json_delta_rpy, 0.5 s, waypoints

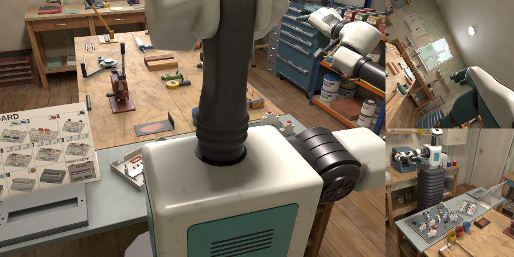R 559 -508 526, 79 -24 -57, 61 35 71, 96, tips 15 -12 123, 21 106 124, 4 106 125, -13 107 122, -28 104 102. Base. Camera -333 118 812, 82 -22 -53, -26 -97 -1

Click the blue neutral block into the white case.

{"arm": {"position": {"x": -15.9, "y": -45.5, "z": -11.9}, "rotation": {"roll": -1.2, "pitch": 9.8, "yaw": -5.6}, "thumb": {"thumb_x": -0.1, "thumb_y": 0.1, "thumb_z": 0.0}, "index": {"index_x": 0.0, "index_y": -0.1, "index_z": 0.0}, "middle": {"middle_x": 0.0, "middle_y": -0.1, "middle_z": 0.0}, "ring": {"ring_x": 0.0, "ring_y": -0.1, "ring_z": 0.0}, "little": {"little_x": 0.0, "little_y": -0.1, "little_z": 0.0}}}
